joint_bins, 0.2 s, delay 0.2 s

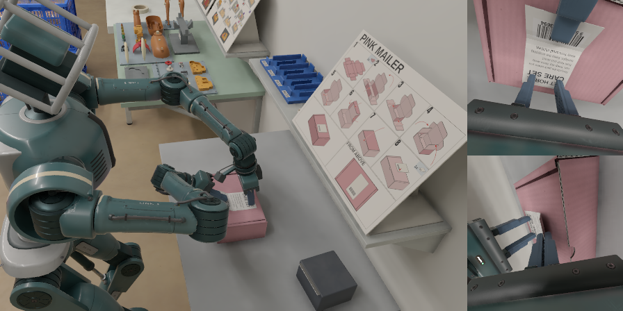R joints 86 15 -115 118 -158 93 28, 462 -24 92, 83 -3 -56, -56 2 -83, 1. L joints 89 4 -100 67 84 -75 -117, 548 -27 87, 18 -1 -98, 4 100 0, 34. Torso joints 377. Base. Camera 215 -849 981, 24 73 -64, 96 -26 6

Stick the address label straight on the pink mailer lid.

135 122 121 136 134 134 140 51 129 128 128 128 129 127 128 80 127 128 128 128
